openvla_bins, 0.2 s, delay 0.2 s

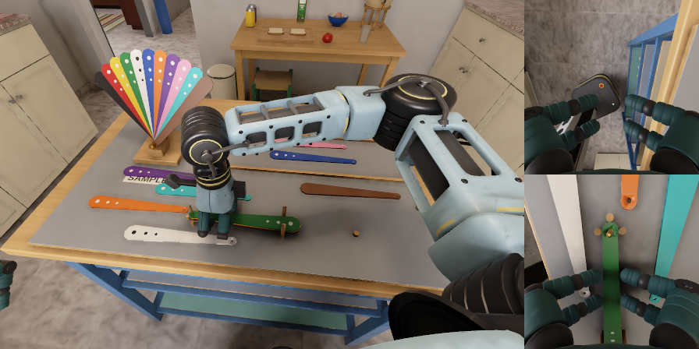R -82 95 503, 0 67 74, 12 -73 67, 19, tips 19 -18 109, 19 17 109, -19 19 109, -19 -19 109. L -373 201 319, 0 67 74, 9 -74 67, 28, tips 19 22 109, 19 -22 109, -19 -22 109, -19 22 109. Head -24 48. Camera 459, 0 -67 -74

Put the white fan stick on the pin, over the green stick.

133 117 121 128 137 137 47 128 128 128 128 128 128 128 128 128 128 128 128 141 119 137 128 128 128 65 128 128 128 128 128 128 128 128 128 128 128 128 128 128
